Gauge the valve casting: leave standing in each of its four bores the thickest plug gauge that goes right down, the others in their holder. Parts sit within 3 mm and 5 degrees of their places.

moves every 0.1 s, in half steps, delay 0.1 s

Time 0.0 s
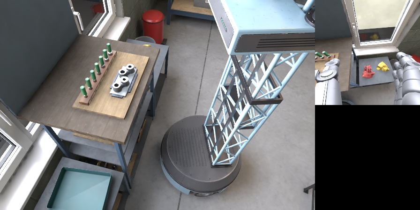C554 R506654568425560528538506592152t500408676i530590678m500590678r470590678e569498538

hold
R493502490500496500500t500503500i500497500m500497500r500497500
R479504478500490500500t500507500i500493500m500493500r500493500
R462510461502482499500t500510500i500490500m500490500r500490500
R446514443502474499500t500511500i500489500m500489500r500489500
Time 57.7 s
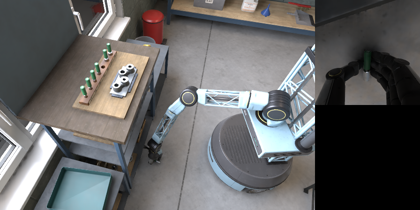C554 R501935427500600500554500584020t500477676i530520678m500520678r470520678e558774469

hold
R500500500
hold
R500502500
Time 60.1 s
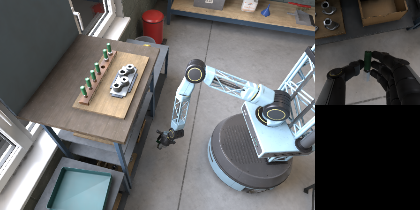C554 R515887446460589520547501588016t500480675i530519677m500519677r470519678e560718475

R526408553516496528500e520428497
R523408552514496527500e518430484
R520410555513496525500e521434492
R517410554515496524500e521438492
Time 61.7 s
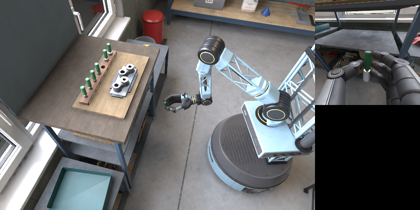C554 R526819487404527495496507600016t500480675i530519677m500519677r470519678e574686476

R505426554502474530500e497516512
R503428552501476529500e501514519
R503434548502478526500e499516518
R502444543502482523500e493520510
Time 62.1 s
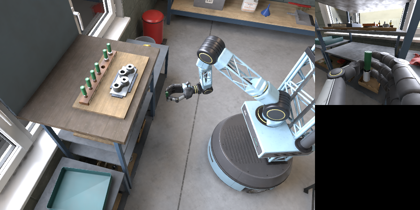C554 R527803498403508477477503597016t500480675i530519677m500519677r470519678e574688479

R501460529502486516500e495516506
R500474520501492512500e500510510
R500486510500496507500
R501496504
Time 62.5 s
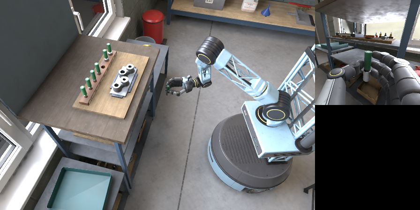C554 R527796502405500470470500595016t500480675i530519677m500519677r470519678e574690480

hold
hold
hold
R499496498
R499490498e500492500
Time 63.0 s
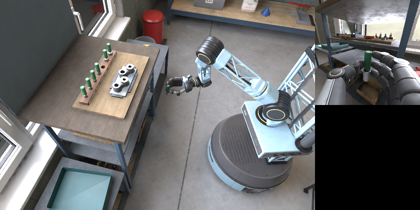C554 R527796503405500470470500595016t500480675i530519677m500519677r470519678e574690481

R500484500e498484501
R500478500e498478501
R500472500e500474500
R500464500e500466500
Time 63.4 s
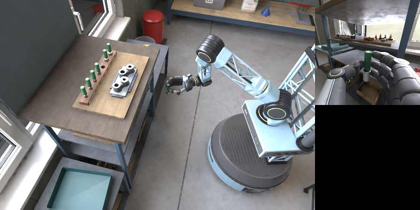C554 R527792502405500470470500595016t500480675i530519677m500519677r470519678e574686481

R500458500e500460500
R500454500e500454500
R500450500e502450499
R500442500e506444498
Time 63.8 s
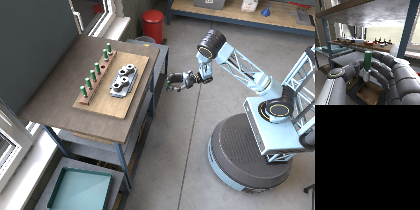C554 R527783503405500470470500595016t500480675i530519677m500519677r470519678e574676480

R502446499e503448498
R502452499e502454499
R500460500e498460501
R500456500e501458502
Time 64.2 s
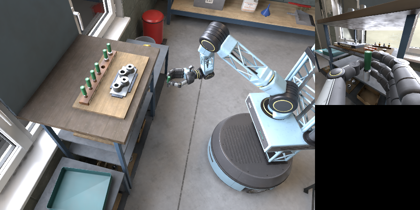C554 R527772502405500470470500595016t500480675i530519677m500519677r470519678e574665480

R500458500e500460503
R500454500e500456500
R500454500e500456500
R500456500e500458500
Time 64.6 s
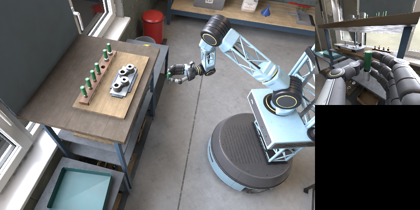C554 R527762503405500470470500595016t500480675i530519677m500519677r470519678e574655480

R500460500e498462501
R500458500e500458500
R500456500e501458502
R500454500e501456502
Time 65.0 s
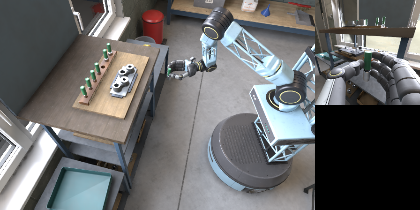C554 R527753503405500470470500595016t500480675i530519677m500519677r470519678e574646480

R500456500e500458500
R500458500e500460500
R500460500e500462500
R500460500e500460500
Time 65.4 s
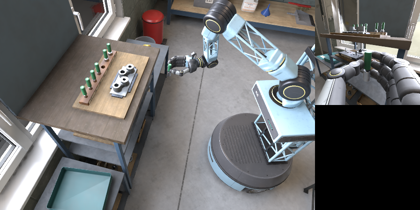C554 R527744503405500470470500595016t500480675i530519677m500519677r470519678e574637480

R502460499e500462500
R500460500e500462500
R500460500e500462500
R500460500e501462502
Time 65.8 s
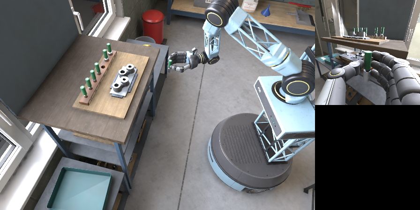C554 R527736503405500470470500595016t500480675i530519677m500519677r470519678e574629480

R500460500e501462502
R500462500e498462501
R500456500e500458500
R500456500e500458500
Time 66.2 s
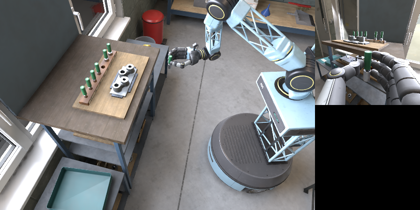C554 R527727503405500470470500595016t500480675i530519677m500519677r470519678e574620480

R502458499e500458500
R499460498e500460500
R500460500e500460500
R500458500e500460500
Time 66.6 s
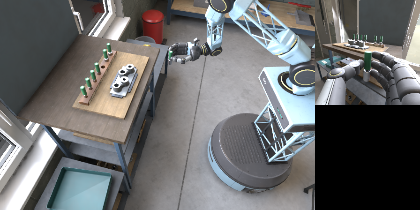C554 R527718503405500470470500595016t500480675i530519677m500519677r470519678e574611480

R500456500e500458500
R500456500e500458500
R502458499e501460502
R502460499e501460502
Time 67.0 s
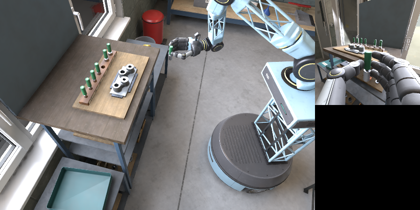C554 R527709503405500470470500595016t500480675i530519677m500519677r470519678e574602480

R500458500e500460500
R500460500e498460501
R500464500e497464502
R500470500e495472504
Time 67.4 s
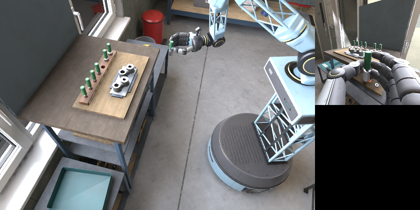C554 R527701502405500470470500595016t500480675i530519677m500519677r470519678e574594480

R500478500e497478502
R500484500e498486501
R500490500
hold
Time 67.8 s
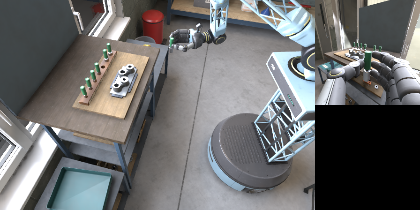C554 R527697503405500470470500595016t500480675i530519677m500519677r470519678e573591481

hold
hold
hold
B507500500
B519500500
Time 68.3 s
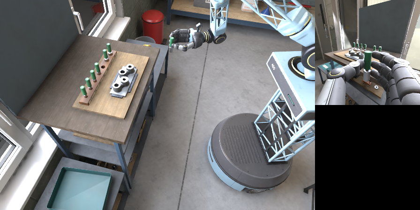C554 R527696503405500470470500595016t500480675i530519677m500519677r470519678e573591481

B533500500
B545500500
B554500500
B559500499
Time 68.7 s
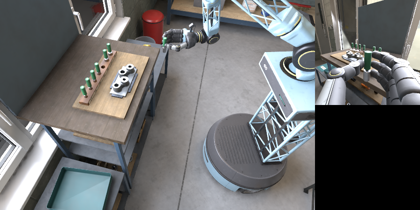C554 R511696502405500470470500595016t500480675i530519677m500519677r470519678e555590479

B560500499
B558500500
B552500500
B543500500
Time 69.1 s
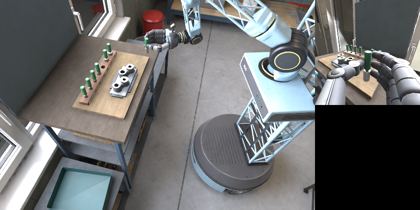C554 R486696500405500470470500595016t500480675i530519677m500519677r470519678e530590478

B530500500
B516500500
hold
hold
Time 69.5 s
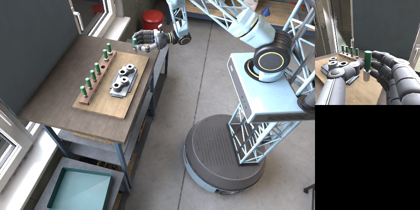C554 R475696500405500470470500595016t500480675i530519677m500519677r470519678e522590478

hold
hold
R487514499e506506518
R476530500501500502500e510512535
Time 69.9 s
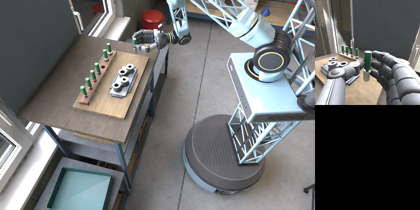C554 R475697500405500470470500595016t500480675i530519677m500519677r470519678e522591479

R472540503503500500500e513520542
R474540502e513520542
R481536501e517516544
R490530500e519514543
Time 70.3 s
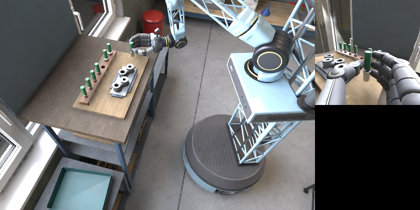C554 R469704500405499470470499595016t500480675i530519677m500519677r470519678e524594486

R497516500e513506525
Re506500508
hold
hold
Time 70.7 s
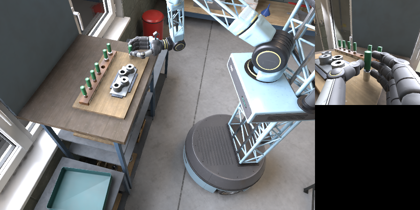C554 R468708500405500470470499595016t500480675i530519677m500519677r470519678e527596492

hold
R500502500
R500504500
R500506500
R500506500
